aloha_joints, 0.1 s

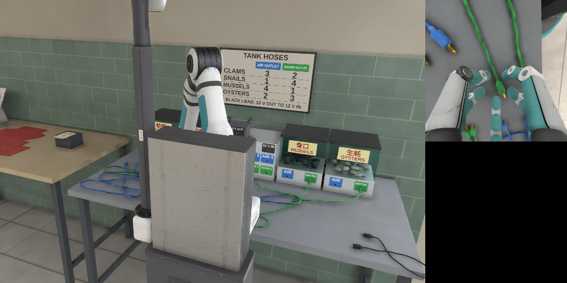R joints -44 19 134 0 27 -68, 329 257 34, 0 -1 -100, -37 93 0, 45, tips 0 -30 147, 30 -9 146, 18 25 147, -18 25 146, -28 -9 147. Torso joints 619. Base. Camera -824 -307 751, 88 34 -34, 37 -93 2
[-0.763, 0.329, 2.335, -0.006, 0.480, -1.180, 0.28, 0.000, -0.030, 0.147, 0.030, -0.009, 0.146, 0.018, 0.025, 0.147, -0.018, 0.025, 0.146, -0.028, -0.009, 0.147, 0.619, 0.000, 0.000, 0.000]

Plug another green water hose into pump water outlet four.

[-0.757, 0.378, 2.329, -0.001, 0.430, -1.199, 0.24, 0.000, -0.027, 0.146, 0.027, -0.008, 0.145, 0.016, 0.021, 0.145, -0.016, 0.023, 0.145, -0.023, -0.007, 0.145, 0.619, 0.000, 0.000, 0.000]
